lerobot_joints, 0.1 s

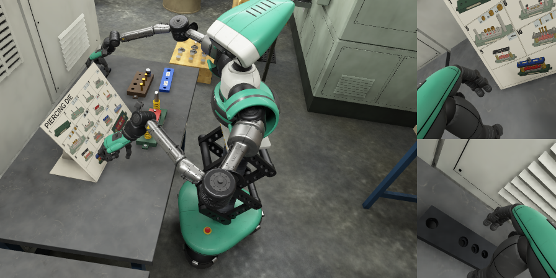R joints 100 55 -115 56 -88 39 -159, 650 -491 914, -1 1 -100, 97 -26 -1, 78, tips 15 0 125, 24 93 125, 7 93 126, -10 40 66, -22 39 59. L joints 78 62 -69 121 55 -78 57, 501 196 1003, -1 0 -100, -100 0 1, 54, tips 15 -12 124, 24 -81 126, 6 -82 126, -10 -40 66, -21 -39 59. Torso joints 270. Base. Camera 368 946 1849, -18 -69 -70, -98 14 11
{"right_j1.pos": 100.3, "right_j2.pos": 54.6, "right_j3.pos": -115.2, "right_j4.pos": 55.9, "right_j5.pos": -88.0, "right_j6.pos": 39.0, "right_j7.pos": -158.7, "right_grip.pos": 81, "right_thumb_x.pos": 14.9, "right_thumb_y.pos": 0.3, "right_thumb_z.pos": 124.6, "right_index_x.pos": 24.0, "right_index_y.pos": 93.0, "right_index_z.pos": 125.4, "right_middle_x.pos": 6.6, "right_middle_y.pos": 93.3, "right_middle_z.pos": 125.8, "right_ring_x.pos": -9.8, "right_ring_y.pos": 39.7, "right_ring_z.pos": 65.8, "right_little_x.pos": -21.5, "right_little_y.pos": 39.4, "right_little_z.pos": 59.4, "left_j1.pos": 78.2, "left_j2.pos": 62.2, "left_j3.pos": -69.2, "left_j4.pos": 120.5, "left_j5.pos": 55.3, "left_j6.pos": -78.0, "left_j7.pos": 57.3, "left_grip.pos": 57, "left_thumb_x.pos": 14.8, "left_thumb_y.pos": -12.0, "left_thumb_z.pos": 124.5, "left_index_x.pos": 23.9, "left_index_y.pos": -80.9, "left_index_z.pos": 125.7, "left_middle_x.pos": 5.9, "left_middle_y.pos": -81.7, "left_middle_z.pos": 125.8, "left_ring_x.pos": -9.7, "left_ring_y.pos": -39.9, "left_ring_z.pos": 65.7, "left_little_x.pos": -21.5, "left_little_y.pos": -39.3, "left_little_z.pos": 59.1, "t1.pos": 270.0, "forward.pos": 0.0, "left.pos": 0.0, "turn_left.pos": 0.0}

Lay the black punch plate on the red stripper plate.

{"right_j1.pos": 99.9, "right_j2.pos": 54.5, "right_j3.pos": -115.2, "right_j4.pos": 55.7, "right_j5.pos": -88.0, "right_j6.pos": 38.6, "right_j7.pos": -158.7, "right_grip.pos": 80, "right_thumb_x.pos": 14.9, "right_thumb_y.pos": 2.3, "right_thumb_z.pos": 124.6, "right_index_x.pos": 23.9, "right_index_y.pos": 90.6, "right_index_z.pos": 125.4, "right_middle_x.pos": 6.6, "right_middle_y.pos": 91.4, "right_middle_z.pos": 125.8, "right_ring_x.pos": -9.8, "right_ring_y.pos": 39.9, "right_ring_z.pos": 65.4, "right_little_x.pos": -21.4, "right_little_y.pos": 39.1, "right_little_z.pos": 59.5, "left_j1.pos": 78.2, "left_j2.pos": 62.2, "left_j3.pos": -69.2, "left_j4.pos": 120.5, "left_j5.pos": 55.4, "left_j6.pos": -78.0, "left_j7.pos": 57.3, "left_grip.pos": 57, "left_thumb_x.pos": 14.9, "left_thumb_y.pos": -11.3, "left_thumb_z.pos": 124.5, "left_index_x.pos": 23.9, "left_index_y.pos": -81.1, "left_index_z.pos": 125.7, "left_middle_x.pos": 5.9, "left_middle_y.pos": -81.7, "left_middle_z.pos": 125.8, "left_ring_x.pos": -9.8, "left_ring_y.pos": -40.3, "left_ring_z.pos": 65.8, "left_little_x.pos": -21.1, "left_little_y.pos": -39.4, "left_little_z.pos": 58.7, "t1.pos": 270.0, "forward.pos": 0.1, "left.pos": 0.1, "turn_left.pos": 0.0}
